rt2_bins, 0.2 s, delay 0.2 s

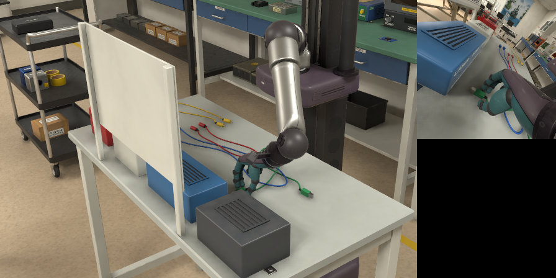R 512 336 19, 14 -17 -98, 0 -99 17, 26, tips 17 25 125, 24 66 125, 6 66 125, -10 40 66, -21 39 60. Base. Camera 1285 1390 825, -48 -76 -45, -83 55 -5

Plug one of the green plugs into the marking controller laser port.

0 130 128 128 128 128 128 189 128 128 128 128 128 128 128 128 128 128 128 128 128 128 128 128 128 128
